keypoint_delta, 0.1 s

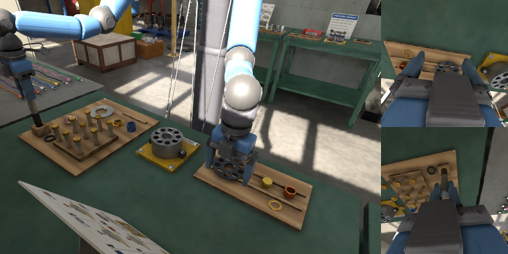R -521 362 698, 0 100 0, -84 0 55, 22. L 118 420 438, 0 100 0, -84 0 55, 94. Base. Camera 516, 3 55 83, 100 -5 0

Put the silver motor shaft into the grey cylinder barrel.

R505452499481501512517501489 L501500501499499499499499499 B500500500
